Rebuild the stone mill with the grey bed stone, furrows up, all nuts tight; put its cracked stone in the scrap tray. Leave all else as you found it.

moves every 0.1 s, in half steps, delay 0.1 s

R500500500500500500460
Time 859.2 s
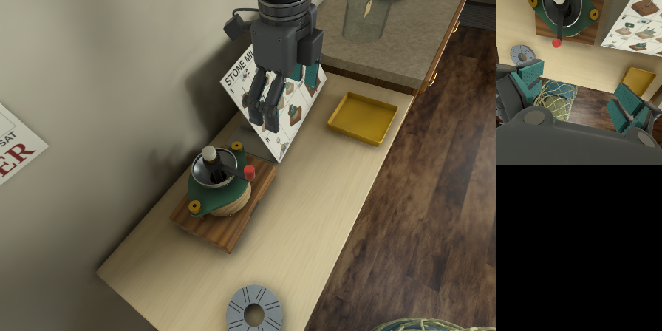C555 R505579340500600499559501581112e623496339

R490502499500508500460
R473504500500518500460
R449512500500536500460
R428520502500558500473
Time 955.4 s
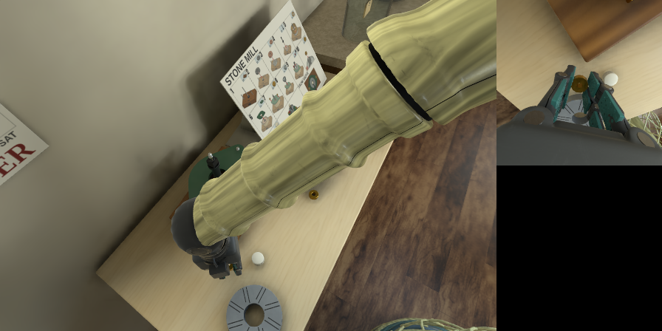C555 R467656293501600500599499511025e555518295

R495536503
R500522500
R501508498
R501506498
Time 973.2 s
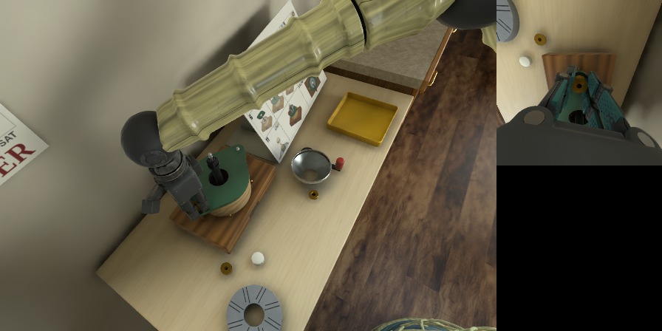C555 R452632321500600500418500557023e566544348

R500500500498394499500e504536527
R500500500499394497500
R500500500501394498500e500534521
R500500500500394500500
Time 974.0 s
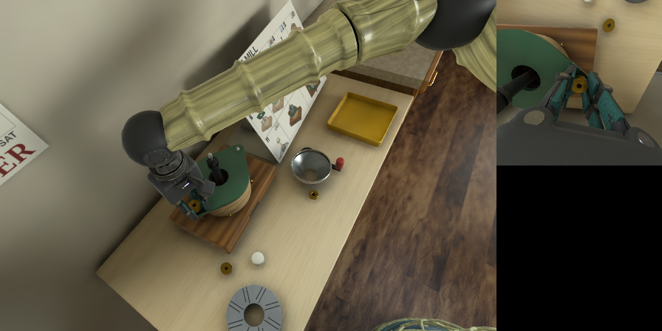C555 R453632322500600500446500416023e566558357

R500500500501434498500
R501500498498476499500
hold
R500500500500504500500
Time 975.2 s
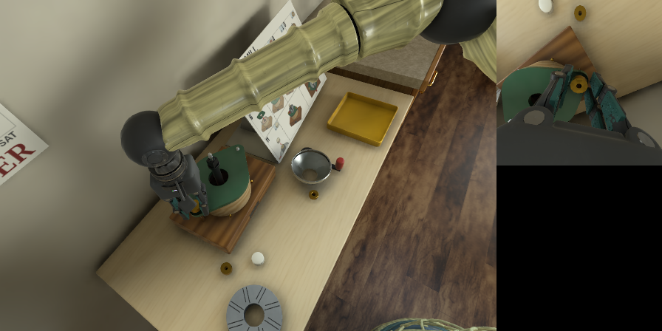C555 R452633322500600500400500502033e566549352

R501498498500606500500
R501500498500606500500e497470476
R499498497502606501500
R500500500500608500500e497468472
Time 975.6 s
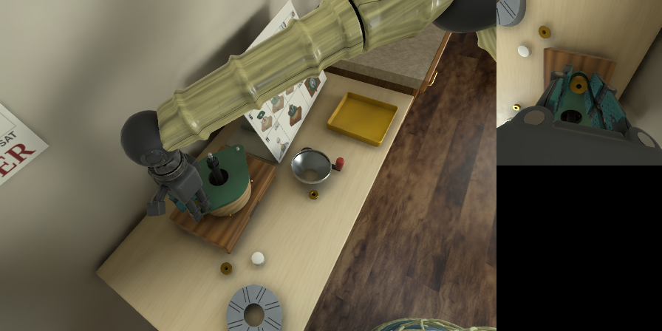C555 R452632321500600500432500573033e565542346

R500498500500610500500
R500500500500612500500e496468467
R500498500502612501500
R501500498502610501500e496466461
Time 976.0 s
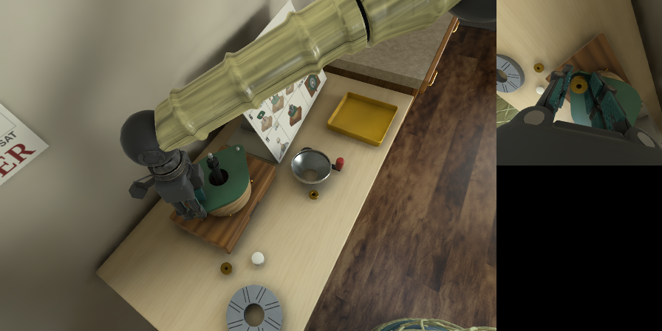C555 R452632321500600500510500600033e564535338

R501498498501610503500
R500500500499612502500
R500498500500614500500e489468448
R501498498500616500500
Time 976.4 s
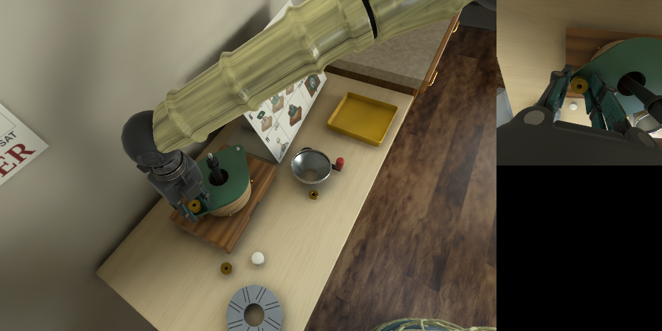C555 R452632321500600500582500558033e563527328

R501500498502616501500e487470441
R500498500502616501500
R500498500500616500500
R500498500500616500500e486480434
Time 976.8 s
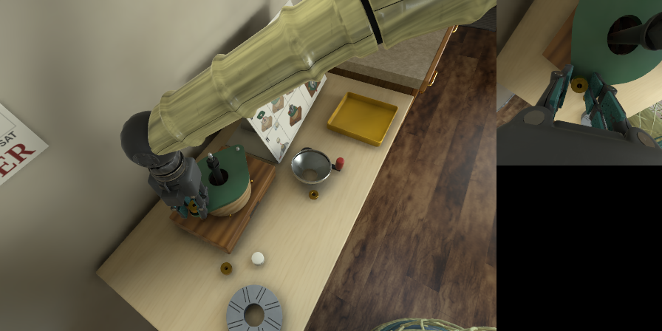C555 R452632321500600500596500473033e560521314

R500500500502616501486
R500500500502586501500
R501498498502538501500
R500498500
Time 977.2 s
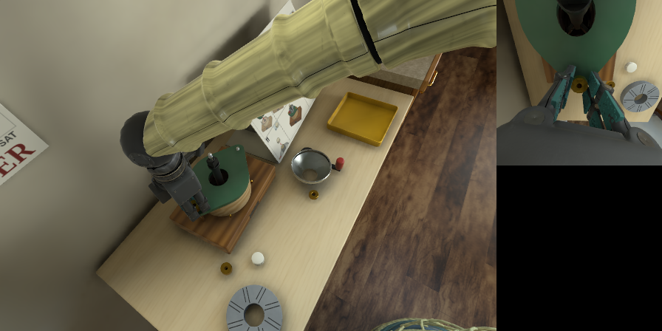C555 R452632321500600500563500423025e557518303

hold
R500498500500498500493
hold
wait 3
R500496500
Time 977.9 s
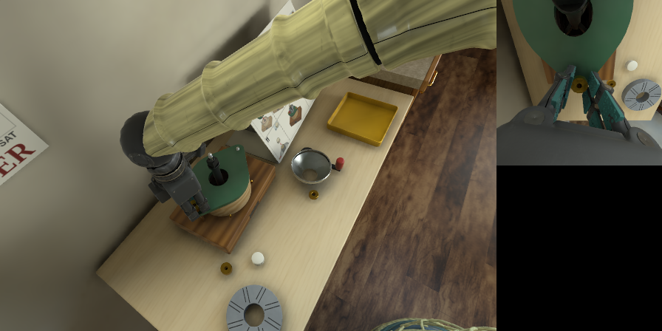C555 R452632321500600500564500423025e557518303

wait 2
R500496500500452500500e511504537
R501496498500402500500
R500496500498384499500
R500496500498382499500e518524573
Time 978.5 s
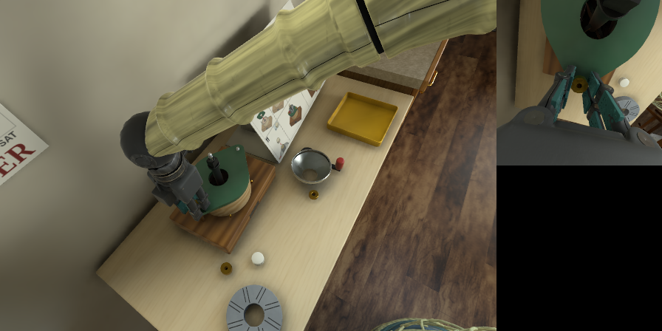C555 R452632321500600501596500471025e560520313

R500496500498382499500
R500496500499384497500e513532569
R500496500499384497500
R498496499499384497500
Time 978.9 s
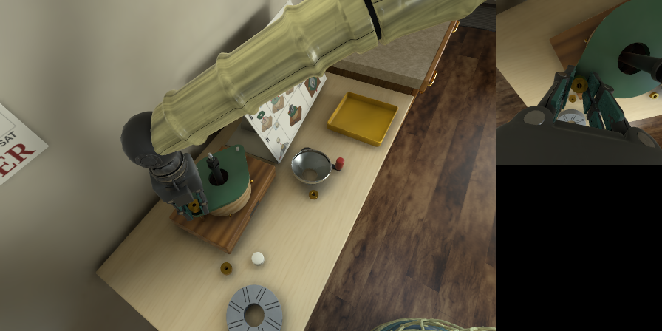C555 R452632321500600501583500555025e563526327

R498496499499384497500e509538556
R498496499499386497500
R498496499498388499500
R498496499498390499500e509538545
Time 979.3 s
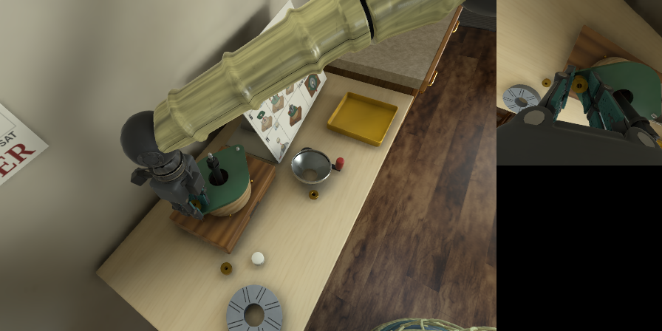C555 R452632321500600500512500599025e564534338

R499496497500388500500
R498496499498388499500e506538540
R499496497498390499500
R499496497498392499500e504538533
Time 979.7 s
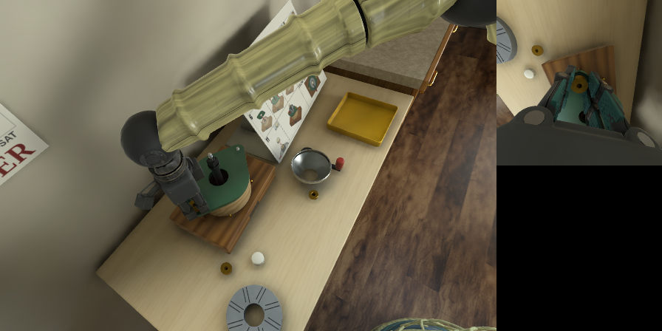C555 R453632321500600501434500575025e566542346

R499496497498394499500
R499496497498394499500e502536526
R499496497499394497500
R499496497499394497500e500534521
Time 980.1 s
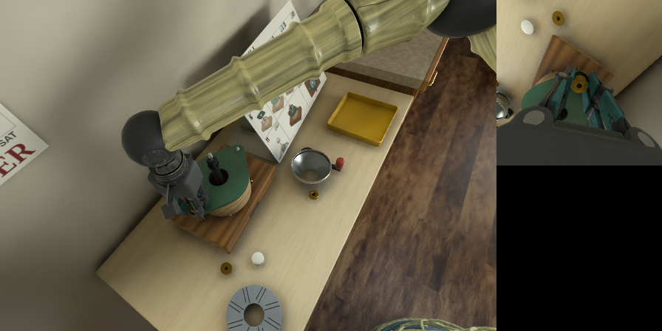C555 R453632322500600500400500505025e566549352

R501496498499394497500
R501496498498394499500e500532519
R501496498500392500500
R501496498501394498500e499530515
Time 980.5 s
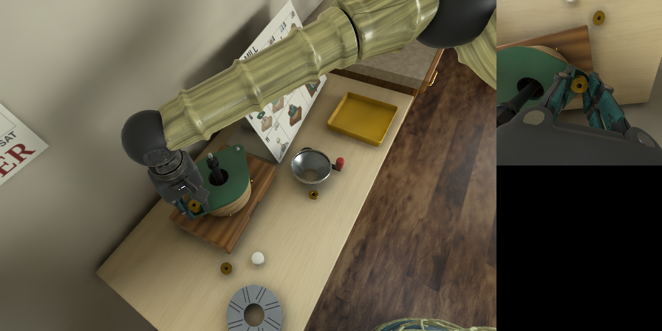C555 R452632322499600500428500431025e566556356

R501496498501396498510
R501496498501426498508
R500496500501468498500
hold
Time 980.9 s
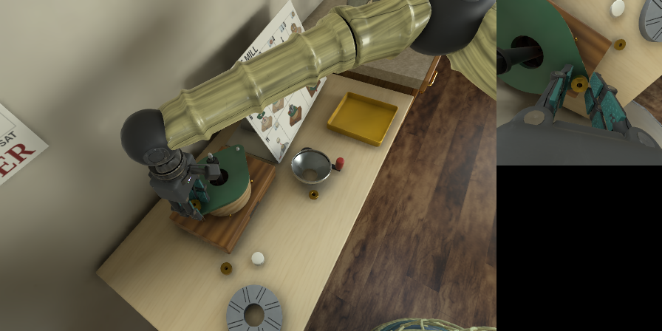C555 R453631322500600501473500404033e566559357

R501502498500502500500
R501502498500532500500e500500500
R501500498500576500500
R501500498499600502500e498474487
